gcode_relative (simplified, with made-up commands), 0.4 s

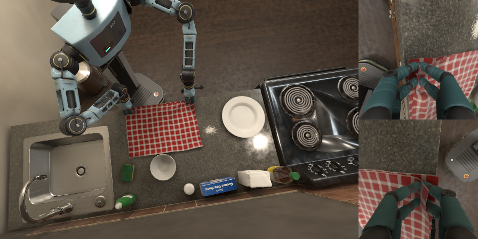R 290 -213 930, 21 -22 -95, -67 67 -31, 0, tips 19 -2 129, 19 11 132, -19 12 131, -19 -2 128. L 558 65 928, 29 -30 -91, 64 -64 42, 0, tips 18 8 131, 19 -6 131, -19 -6 131, -19 9 132. Camera 740 -278 2153, -13 17 -98, 81 59 -1

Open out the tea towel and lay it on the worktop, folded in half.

T1 G91 G1 X-0.6 Y0.0 Z0.4 A0.0 B0.0 C0.0 S24.2
T1 M100 (thumb) 0.0 -8.2 0.7
T1 M100 (index) 0.0 9.2 1.7
T1 M100 (middle) 0.0 7.5 1.3
T1 M100 (ring) 0.0 -9.2 1.8
T2 G91 G1 X-0.1 Y-0.3 Z0.1 A0.0 B0.0 C0.0 S28.7
T2 M100 (thumb) 0.0 7.7 0.7
T2 M100 (index) 0.0 -15.3 1.6
T2 M100 (middle) 0.0 -15.3 1.5
T2 M100 (ring) 0.0 9.6 1.7
